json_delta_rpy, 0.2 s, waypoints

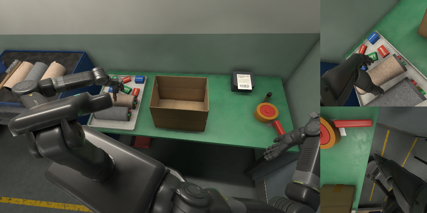R 432 -407 153, 4 90 -43, -22 -42 -88, 27, tips 56 104 75, 26 141 100, 4 150 106, -18 145 98, -40 123 85. L 399 388 102, -27 -7 -96, -93 -23 28, 88, tips 15 5 125, 21 -99 125, 4 -99 125, -13 -99 122, -28 -97 106. Base. Camera -4 -224 945, 42 33 -84, 46 -88 -12

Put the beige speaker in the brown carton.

{"right": {"position": {"x": 0.3, "y": -0.5, "z": -0.4}, "rotation": {"roll": 0.0, "pitch": 0.1, "yaw": 0.0}, "index": {"index_x": 0.3, "index_y": 2.6, "index_z": -3.8}, "middle": {"middle_x": 0.0, "middle_y": 3.3, "middle_z": -4.3}, "ring": {"ring_x": -0.3, "ring_y": -0.3, "ring_z": 0.1}, "little": {"little_x": 0.1, "little_y": -0.5, "little_z": 0.1}}, "left": {"position": {"x": 2.0, "y": -9.2, "z": -23.6}, "rotation": {"roll": 0.1, "pitch": 0.0, "yaw": 0.0}, "thumb": {"thumb_x": 0.2, "thumb_y": 0.9, "thumb_z": -0.1}, "middle": {"middle_x": 0.0, "middle_y": -0.2, "middle_z": 0.0}, "ring": {"ring_x": -0.1, "ring_y": -0.3, "ring_z": -0.1}, "little": {"little_x": -0.3, "little_y": -1.6, "little_z": -0.6}}, "base": {"forward": -0.1, "left": 0.1, "turn_left": 0.0}}
